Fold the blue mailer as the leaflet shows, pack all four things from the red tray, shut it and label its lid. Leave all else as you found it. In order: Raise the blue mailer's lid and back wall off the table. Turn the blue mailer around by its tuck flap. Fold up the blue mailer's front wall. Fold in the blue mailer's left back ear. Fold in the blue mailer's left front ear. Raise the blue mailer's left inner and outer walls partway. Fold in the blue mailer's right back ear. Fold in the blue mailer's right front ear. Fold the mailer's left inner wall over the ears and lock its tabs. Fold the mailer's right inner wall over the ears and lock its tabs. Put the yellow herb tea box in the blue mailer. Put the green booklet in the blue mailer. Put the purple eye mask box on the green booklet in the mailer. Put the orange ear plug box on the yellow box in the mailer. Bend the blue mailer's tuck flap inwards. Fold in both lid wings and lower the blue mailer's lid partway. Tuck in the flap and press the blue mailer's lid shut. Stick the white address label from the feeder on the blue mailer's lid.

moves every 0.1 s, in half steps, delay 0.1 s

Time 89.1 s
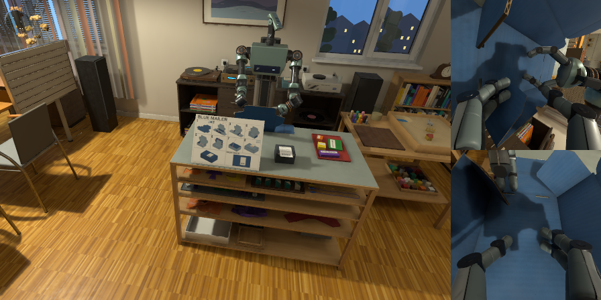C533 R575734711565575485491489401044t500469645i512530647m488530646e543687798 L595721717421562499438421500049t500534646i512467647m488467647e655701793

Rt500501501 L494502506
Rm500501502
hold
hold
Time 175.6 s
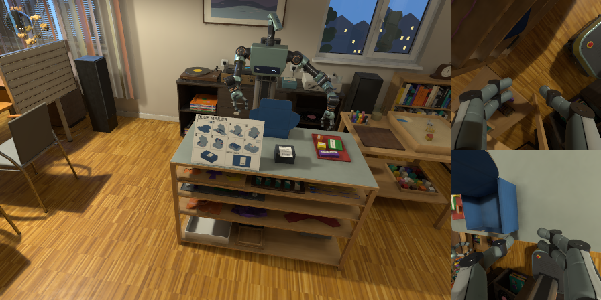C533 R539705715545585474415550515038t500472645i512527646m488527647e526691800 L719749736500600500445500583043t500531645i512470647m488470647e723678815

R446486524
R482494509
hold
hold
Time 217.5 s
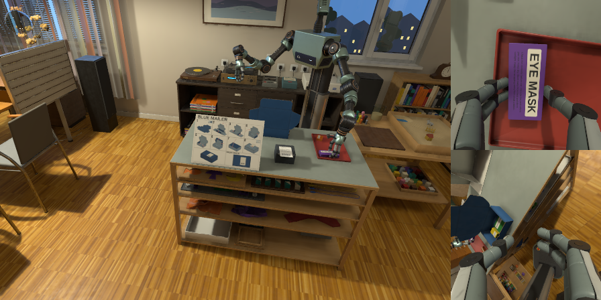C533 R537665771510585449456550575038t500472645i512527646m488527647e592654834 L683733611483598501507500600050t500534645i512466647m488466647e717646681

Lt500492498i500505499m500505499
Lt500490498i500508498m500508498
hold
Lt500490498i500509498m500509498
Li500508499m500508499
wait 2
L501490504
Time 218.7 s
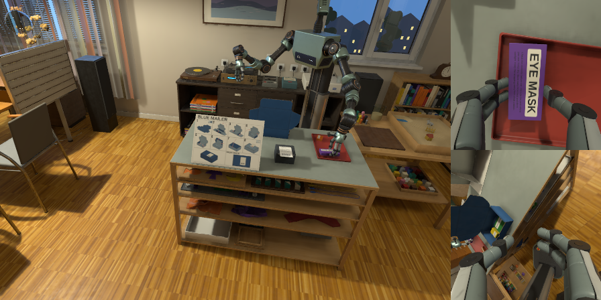C533 R537665771510585449456550575038t500472645i512527646m488527647e592654834 L683729611483598501507500600049t500534645i512467647m488467646e720645681

L478460556
L471460575502498501500
L466456586
L462460591504500501500
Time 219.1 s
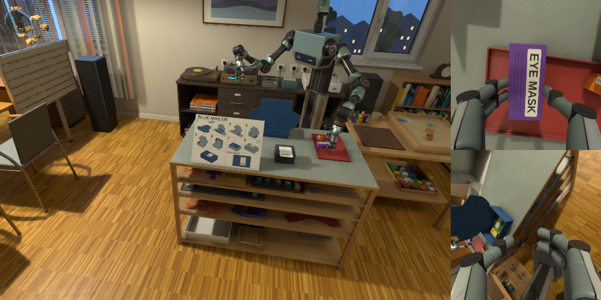C533 R537665771510585449456550575038t500472645i512527646m488527647e592654834 L677720626483599501506500600049t500534645i512467647m488467646e737639683

L460464592
L458468591504500501500
L458472589
L456474591502500501500
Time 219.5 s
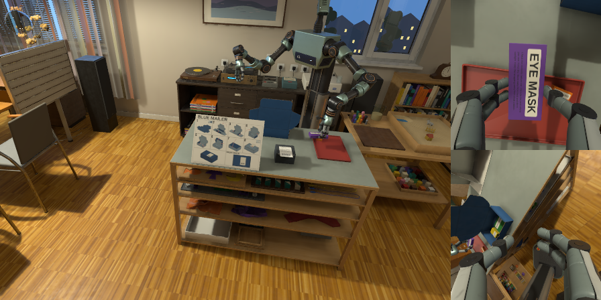C533 R537665771510585449456550575038t500472645i512527646m488527647e592654834 L669714643483598503506498600049t500534645i512467647m488467646e743635683

L453478592
L451482591504502501500
L448484590
L442486586502502501500
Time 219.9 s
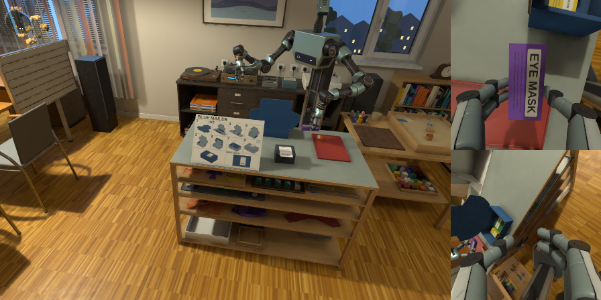C533 R537665771510585449456550575038t500472645i512527646m488527647e592654834 L658710662483598505507497600049t500534645i512467647m488467646e743640687

L436490580
L430492572500504500500
L422492565500506500500
L411494555500506500500
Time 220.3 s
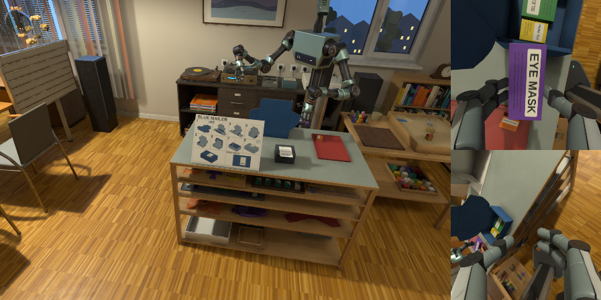C533 R537665771510585449456550575038t500472645i512527646m488527647e592654834 L644709679482598505509496600049t500534645i512467647m488467646e731660700

L407496541498504499500
L404498530498504499500
L400502522497506501500
L401508512496506501500
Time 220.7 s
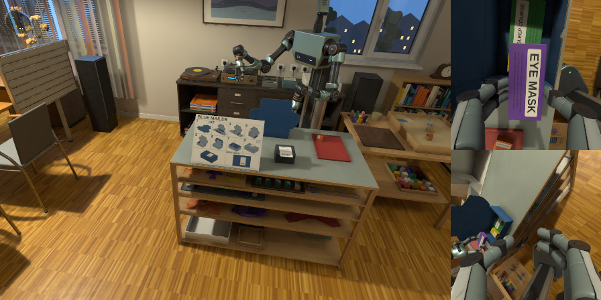C533 R536666771510585449456550575038t500472645i512527646m488527647e592654834 L620709687483598505513497599049t500534645i512467647m488467646e698673720

L399510507496506501500
L400514503
L403518500497504501500
L427514499497504501500
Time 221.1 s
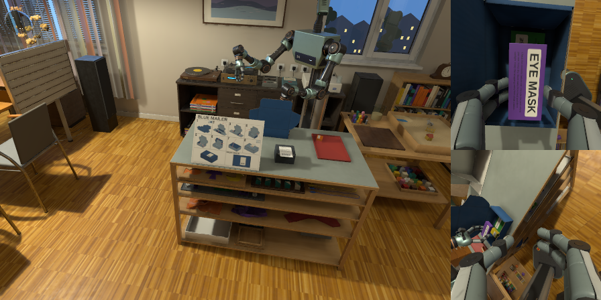C533 R536666771510585449456550575038t500472645i512527646m488527647e592654834 L598712687484599504517499599049t500534645i512467647m488467646e676669725

L464506501
hold
hold
hold
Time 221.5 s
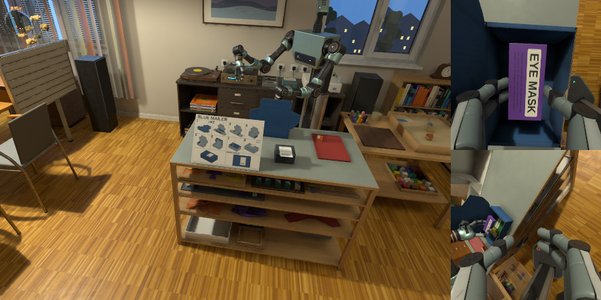C533 R536666771510585449456550575038t500472645i512527646m488527647e592654834 L593713688483599503518500598049t500534645i512467647m488467646e671667725

hold
hold
L503500497
hold
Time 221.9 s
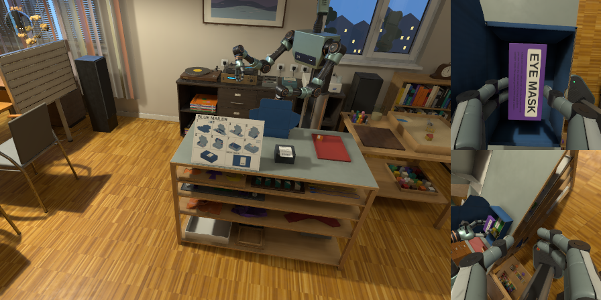C533 R536666771510585449456550575038t500472645i512527646m488527647e592654834 L593713687483599503518500598049t500534645i512467647m488467646e672667725

hold
hold
hold
L502526501
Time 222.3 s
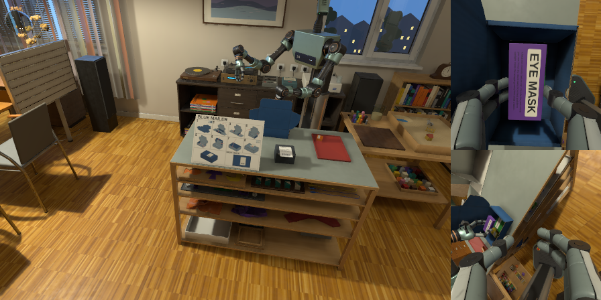C533 R537665771510585449456550575038t500472645i512527646m488527647e592654834 L594713687483599503518500598049t500534645i512467647m488467646e672667725

L502554501
L502566501
L502560501
L502546501
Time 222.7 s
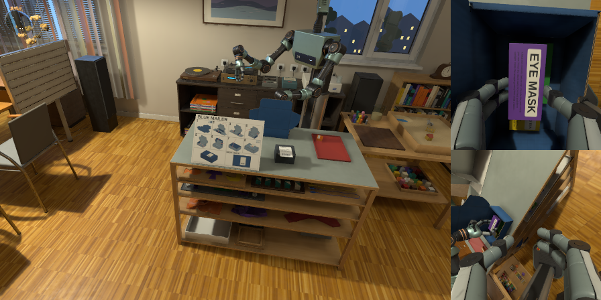C533 R536665771510585449456550575038t500472645i512527646m488527647e592654834 L593725687483599503518500598049t500534645i512467647m488467646e673667725

L501526503
L502512501
L502504501
L502500501
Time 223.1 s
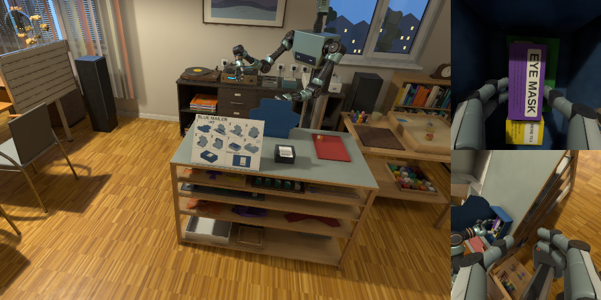C533 R536665771510585449456550575038t500472645i512527646m488527647e592654834 L594731687483599503518500598049t500534645i512467647m488467646e673667725

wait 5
L502496501
hold
L501496503
hold
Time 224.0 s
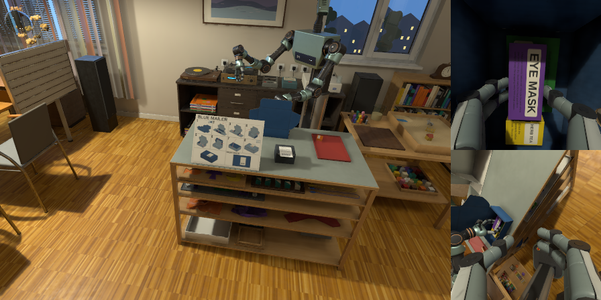C533 R536665771510585449456550575038t500472645i512527646m488527647e592654834 L594731687483599503518500598049t500534645i512467647m488467646e673667725

hold
Lt500492499i500506499m500506499
Lt500497500i500502500m500502500
Lt500501500i500499500m500499500
Lt500502500i500498500m500498500
Lt500503500i500497500m500497500
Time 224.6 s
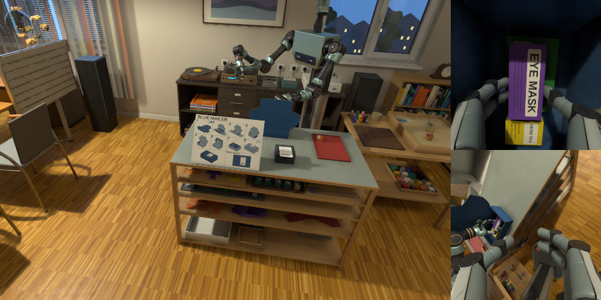C533 R536665771510585449456550575038t500472645i512527646m488527647e592654834 L593731687483599503518500598051t500535646i512466647m488466647e673667725

Lt500504500i500496500m500496500
Lt500505500i500495500m500495500
hold
Lt500502500
